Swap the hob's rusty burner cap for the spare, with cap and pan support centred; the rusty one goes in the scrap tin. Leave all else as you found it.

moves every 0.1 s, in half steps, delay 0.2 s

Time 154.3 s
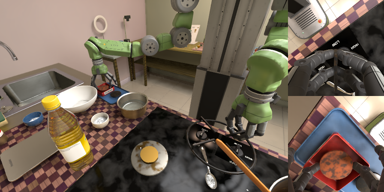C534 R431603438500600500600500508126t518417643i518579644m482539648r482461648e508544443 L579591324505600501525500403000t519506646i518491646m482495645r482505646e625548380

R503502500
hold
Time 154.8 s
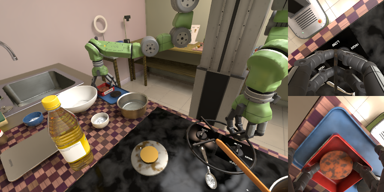C534 R431604438500600500600500508126t518417643i518579644m482539648r482461648e508545443 L579591324505600501525500403000t519506646i518491646m482495645r482505646e625548380

R503496500500498500500t500496498i500505498m500514499r500486499
R503498500i500504498m500506499r500494499
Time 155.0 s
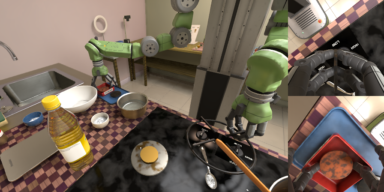C534 R431604438500600500600500508126t518415641i518581643m482542648r482458648e508545443 L579591324505600501525500403000t519506646i518491646m482495645r482505646e625548380

R503498500500500500500t500498500i500504499m500499500r500499500
Rt500498499i500503499m500496500r500502500
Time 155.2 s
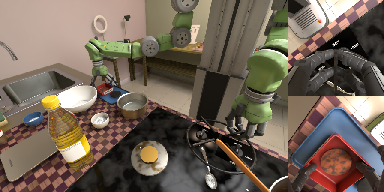C534 R431604438500600500600500509126t518412640i518584642m482549647r482451647e508544443 L579591324505600501525500403000t519506646i518491646m482495645r482505646e625548380

Rm500494500r500505500
R503500500r500506500
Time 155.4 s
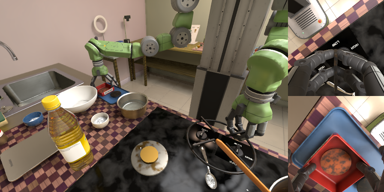C534 R431604438500600500600500509126t518411640i518587640m482548647r482451647e508544443 L579591324505600501525500403000t519506646i518491646m482495645r482505646e625548380

Rt500501501m500499500r500502500
Rt500502501m500502500r500499500
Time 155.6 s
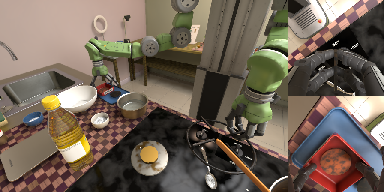C534 R431604438500600500600500509126t518410639i518587640m482544647r482454647e508545443 L579591324505600501525500403000t519506646i518491646m482495645r482505646e625548380

Li501533480r500469479
Li501533480
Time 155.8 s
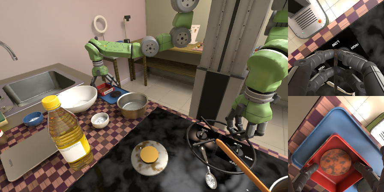C534 R432604438500600500600500509126t518412640i518587640m482545647r482455647e508545443 L579591324505600501525500403000t519506646i518491646m482495645r482505646e625548380

R503496500t500515506i500484506m500504499r500496499 Li501533480
R502490499t500522506i500478506 Li501533480
R502482499t500522505i500479505 Li501533480
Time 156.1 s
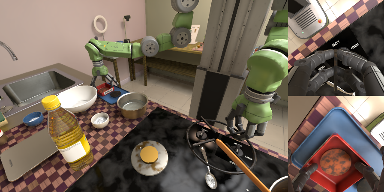C534 R432604438500600500600500509126t518416642i518583642m482546647r482454647e508545443 L579591324505600501525500403000t519506646i518491646m482495645r482505646e625548380

R503470500t500516501i500485501m500501500r500499500 Li501533480
R506460498500498500500t500512500i500487500 Li501533480
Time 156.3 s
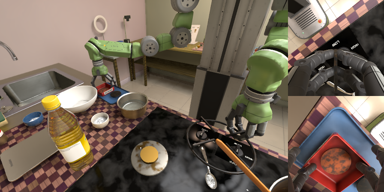C534 R431602438500600500600500509118t518433646i518567646m482548646r482451646e508544443 L579591324505600501525500403000t519506646i518491646m482495645r482505646e625548380

R517454489500488500500t500510500i500488500 Li501533480
R532458476500476500500t500509500i500495500 Li501533480
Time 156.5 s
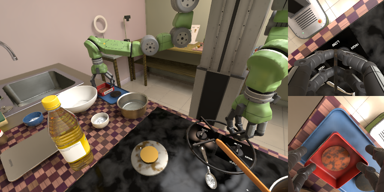C534 R432598438500600500600500510101t518442647i518559647m482549646r482451646e508542443 L579591324505600501525500403000t519506646i518491646m482495645r482505646e625548380

R546474462500470500500t500504501i500491501m500490500r500510500 Li501533480
R558494453500468500500t500499500i500498500m500499500r500501500 Li501533480
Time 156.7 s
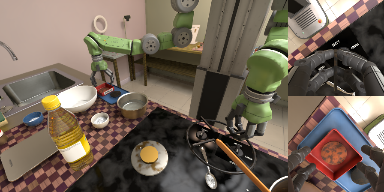C534 R435594436500600500598500518089t518448647i518553647m482549646r482451646e511541442 L579591324505600501525500403000t519506646i518491646m482495645r482505646e625548380

R560504449500466500500t500502500i500497500m500502500r500498500 Li501533480
R555504453500466500500 Li501533480
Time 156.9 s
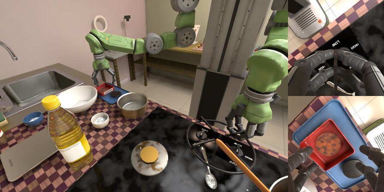C534 R441593430499600500595501530085t518449647i518550647m482544646r482456646e517542441 L579591324505600501525500403000t519506646i518491646m482495645r482505646e625548380

R548502461500466497500 Li501533480
R538502471500468497500 Li501533480
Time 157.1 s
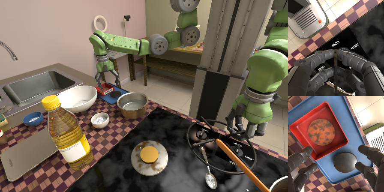C534 R447593425499600500590501543083t518451647i518549647m482548647r482452647e522543440 L579591324505600501525500403000t519506646i518491646m482495645r482505646e625548380

R525502481499470498500 Li501533480
R516502488500474500500 Li501533480
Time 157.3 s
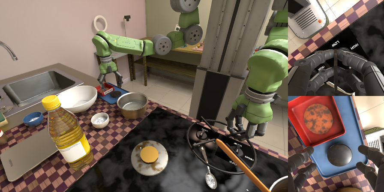C534 R451594421500600501584500554082t518451647i518549647m482548646r482452646e525542439 L579591324505600501525500403000t519506646i518491646m482495645r482505646e625548379

R509500496500484500500 Li501533480
Li501533480
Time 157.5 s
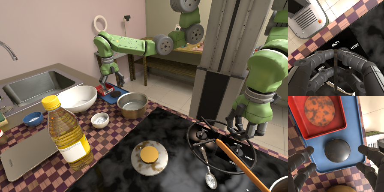C534 R453594420500600501578500562082t518451647i518549647m482548646r482452646e527542439 L579591324505600501525500403000t519506646i518491646m482495645r482505646e625548379

Li501533480
Li501533480
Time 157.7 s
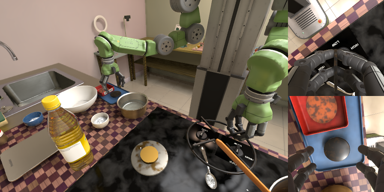C534 R453594420500600501577500564082t518451647i518549647m482548646r482452646e527542439 L579591324505600501525500403000t519506646i518491646m482495645r482505646e625548379

R503500500t500502500i500498500m500497500r500503500 Li501533480
R504510499t500504500i500495500m500495500r500505500 Li501533480
R506520501t500504500m500495500r500505500 Li501533480
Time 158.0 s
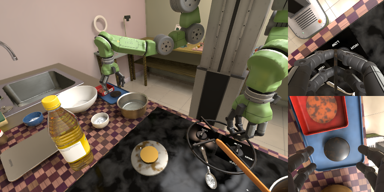C534 R453594420500600500577500564081t518452647i518549647m482548646r482452646e527542439 L579591324505600501525500403000t519506646i518491646m482495645r482505646e625548380

R506528501t500503500i500495500m500495500r500505500 Li501533480
R506532501t500502500i500495500m500495500r500505500 Li501533480
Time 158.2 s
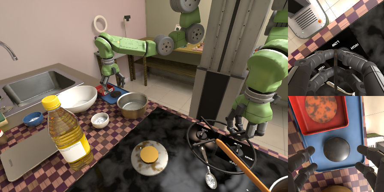C534 R453596420500600500577500564075t518455647i518546647m482544646r482456646e527544439 L579591324505600501525500403000t519506646i518491646m482495645r482505646e625548380

R504532499t500503500i500495500m500495500r500505500 Li501533480
R503528500497500500500t500504500i500495500m500495500r500505500 Li501533480
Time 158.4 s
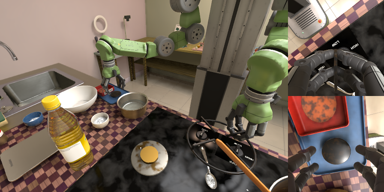C534 R454600420500600501577500564071t518456647i518543647m482542646r482458646e528545439 L579591324505600501525500403000t519506646i518491646m482495645r482505646e625548380

R501518502t500505500i500495500m500495500r500505500 Li501533480
R503510500t500505500i500495500m500495500r500505500 Li502533480
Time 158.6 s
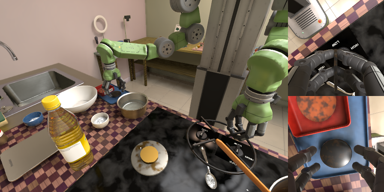C534 R454603419500600500577500564066t518458647i518540647m482539646r482461646e528547440 L579591324505600501525500403000t519506646i518491646m482495645r482505646e625548380

R503504500t500505500i500495500m500495500r500505500 Li502533480
Rt500505500i500495500m500495500r500505500 Li502533480
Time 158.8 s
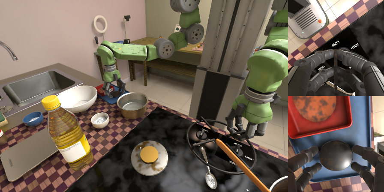C534 R454605419500600499577500564060t518462647i518537647m482536646r482464647e528547440 L579591324505600501525500403000t519506646i518491646m482495645r482505646e625548380

Rt500502500i500497500m500498500r500502500 Li502533480
Rt500505499i500492499m500492499r500508499 Li502533480
Rt500509498i500486497m500487497r500513497 Li502533480
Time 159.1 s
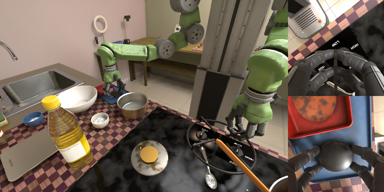C534 R454605419500600499577500564055t519464647i518535647m482533646r482466646e528548440 L579591324505600501525500403000t519506646i518491646m482495645r482505646e625548380

Rt500510498i500485497m500486497r500514497 Li502533480
Li502533480
R501498502 Li502533480
Li502533480
Li502533480
R501498502 Li502533480
Li502533480
Li502533480
Li502533480
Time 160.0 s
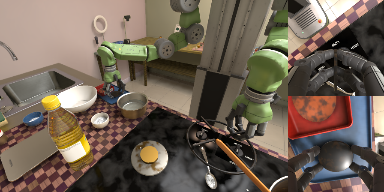C534 R454605420500600499577500564055t519464647i518535647m482533646r482467646e528548440 L579591324505600501525500403000t519506646i518491646m482495645r482505646e625548380

Li502533480
Li502533480
R501492502 Li502533480
R501478502 Li502533480
R503458498 Li502533480
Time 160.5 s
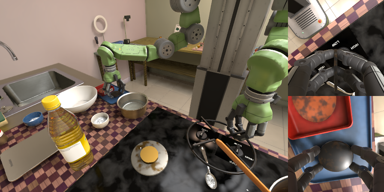C534 R454605420500600499577500564055t519464647i518535647m482533646r482467646e528547440 L579591324505600501525500403000t519506646i518491646m482495645r482505646e625548380

R507438492 Li502533480
R513428475 Li502533480
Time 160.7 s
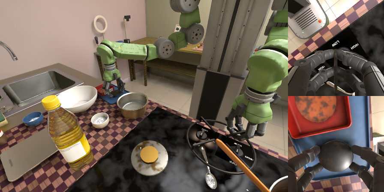C534 R454601419500600499577500564055t519464647i518535647m482533646r482467646e528546440 L579591324505600501525500403000t519506646i518491646m482495645r482505646e625548380

R524428449e498474484 Li502533480
R532438427502500499500e497486477 Li502533480
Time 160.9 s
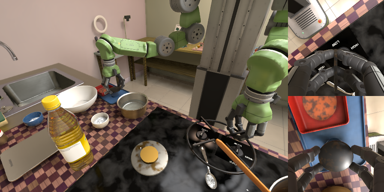C534 R455593417500600499577501564055t519464647i518535647m482533646r482467646e528543439 L579591324505600501525500403000t519506646i518491646m482495645r482505646e625548380

R538450415e498492474 Li502533480
R541466408 Li502533480
